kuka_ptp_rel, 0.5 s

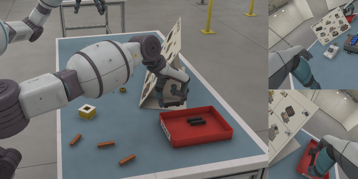R joints 131 27 -87 77 75 -64 32, 946 -25 105, -1 1 -100, 93 36 -1, 34, tips 22 20 153, 22 93 155, 9 56 79. L joints 24 71 64 115 84 -107 8, 465 627 241, 0 0 -100, -100 0 0, 119, tips 21 14 152, 30 -130 154, 6 -130 154. Torso joints 289. Base. Camera 949 -972 676, -13 86 -49, 99 15 0

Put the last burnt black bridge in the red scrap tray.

R: PTP_REL {A1 -1.90, A2 -10.08, A3 2.16, A4 -24.07, A5 4.55, A6 3.11, A7 -15.69}
R: GRIP(18.5)
L: PTP_REL {A1 -0.02, A2 -0.07, A3 0.02, A4 0.14, A5 -0.02, A6 -0.04, A7 0.05}
SET_torso({t1 0.8})
